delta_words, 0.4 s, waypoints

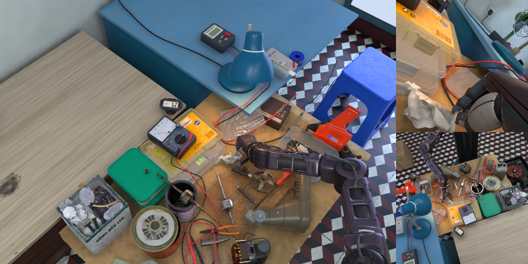R 197 1203 714, -5 98 17, -28 -17 94, 0, tips 11 38 103, 17 45 106, 3 46 104, -10 40 102, -24 42 92. Camera 1244, 3 84 55, 100 -4 0

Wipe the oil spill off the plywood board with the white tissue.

R right 4 away 12 tipaway 0 open 1t503509496i499491497m500498499r500500500l500500500
